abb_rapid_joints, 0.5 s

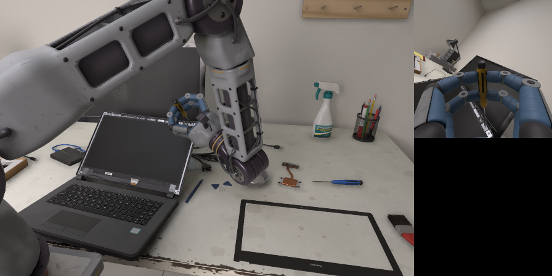R joints 42 59 106 86 114 -114, 796 -148 246, 48 79 37, 53 -60 60, 9, tips 18 -13 128, 18 12 129, -18 12 129, -18 -11 129. Torso joints 390. Base. Camera 45 -363 499, 90 16 -41, 18 -98 1
MoveAbsJ [42.1,58.6,106.3,85.5,113.6,-114.3], vmax, fine, tool0;
g_MoveTo 8.9;
Set_thumb [18.4,-13.0,128.3];
Set_index [18.4,11.9,129.0];
Set_middle [-18.4,11.8,129.3];
Set_ring [-18.4,-11.5,129.3];
Set_torso [390.0];
Set_base [0.0,0.0,0.0];

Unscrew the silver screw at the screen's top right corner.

MoveAbsJ [41.8,59.4,105.4,85.9,113.4,-114.0], vmax, fine, tool0;
g_MoveTo 0.0;
Set_thumb [18.4,-6.4,124.7];
Set_index [18.4,2.3,124.3];
Set_middle [-18.4,0.1,123.3];
Set_ring [-18.4,2.0,120.8];
